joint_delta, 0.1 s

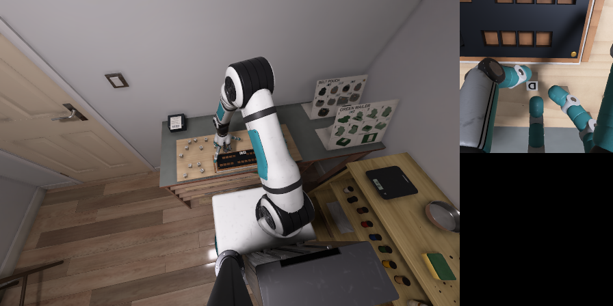R joints -15 45 109 -1 26 -22, 532 123 909, -1 -1 -100, 79 61 -1, 29, tips 0 -23 146, 113 -37 129, 14 18 147, -13 18 147, -111 -36 131. Torso joints 818. Base. Head -10 60. Camera 9 176 1747, 49 -9 -87, -17 -98 0

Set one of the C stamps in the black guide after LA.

R447530432507536297501t500500499i500500500m500500500r501500499l497499497 B500500500 E499500
